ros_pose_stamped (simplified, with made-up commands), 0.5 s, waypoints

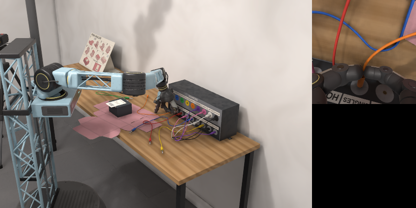R 734 250 38, 30 4 -95, -65 74 -17, 0, tips 0 -13 157, 30 119 162, 0 9 159, -30 118 163. Base. Camera 612 -1929 1112, 1 91 -42, 100 -1 0
pose: {position: {x: 0.7340, y: 0.2500, z: 0.0376}, orientation: {x: -0.356, y: 0.922, z: -0.036, w: 0.150}}
gripper: {position: 0.0000}
thumb: {thumb_x: 0.0000, thumb_y: -0.0135, thumb_z: 0.1571}
index: {index_x: 0.0303, index_y: 0.1189, index_z: 0.1621}
middle: {middle_x: 0.0000, middle_y: 0.0087, middle_z: 0.1594}
ring: {ring_x: -0.0303, ring_y: 0.1184, ring_z: 0.1625}
base: {forward: 0.0000, left: 0.0000, turn_left: 0.000}

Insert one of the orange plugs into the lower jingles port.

pose: {position: {x: 0.7426, y: 0.2583, z: 0.0375}, orientation: {x: -0.355, y: 0.922, z: -0.036, w: 0.149}}
gripper: {position: 0.0003}
thumb: {thumb_x: 0.0000, thumb_y: 0.0039, thumb_z: 0.1457}
index: {index_x: 0.0303, index_y: 0.1074, index_z: 0.1708}
middle: {middle_x: 0.0000, middle_y: -0.0203, middle_z: 0.1383}
ring: {ring_x: -0.0303, ring_y: 0.1064, ring_z: 0.1708}
base: {forward: 0.0001, left: 0.0000, turn_left: 0.000}
